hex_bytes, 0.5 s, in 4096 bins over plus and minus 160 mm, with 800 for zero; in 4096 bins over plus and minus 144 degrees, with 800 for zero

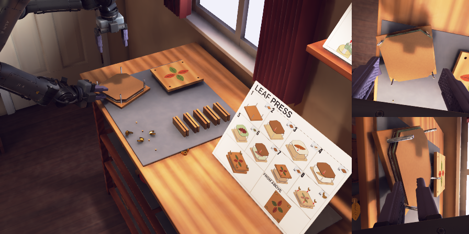R -282 960 1270, 57 45 68, 29 -89 34, 22. L -245 820 1390, 0 100 0, 88 0 47, 94. Base. Camera 1024, 0 65 76, 100 -1 0

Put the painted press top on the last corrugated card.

6C6A0B7458327B7711C4B88CB2192C7FF7EA7F9941800800800
